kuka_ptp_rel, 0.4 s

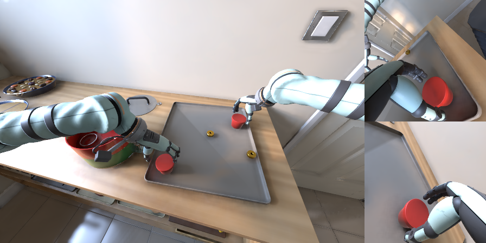R joints 100 72 -80 98 96 -62 52, 625 -205 69, -1 0 -100, 94 34 -1, 68, tips 13 -1 104, 18 79 105, 3 79 105. L joints 83 70 -56 128 119 -69 9, 412 88 69, 0 1 -100, -9 100 1, 68, tips 12 1 104, 18 -79 105, 3 -79 105. Torso joints 150. Base. Head 4 29. Camera 218 6 414, 72 6 -69, 7 -100 -2

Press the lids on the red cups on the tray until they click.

R: PTP_REL {A1 0.16, A2 3.42, A3 -0.47, A4 4.99, A5 2.30, A6 -2.85, A7 1.73}
R: GRIP(68.2)
L: PTP_REL {A1 -0.91, A2 4.44, A3 0.35, A4 1.02, A5 3.22, A6 -2.49, A7 -2.51}
L: GRIP(68.2)
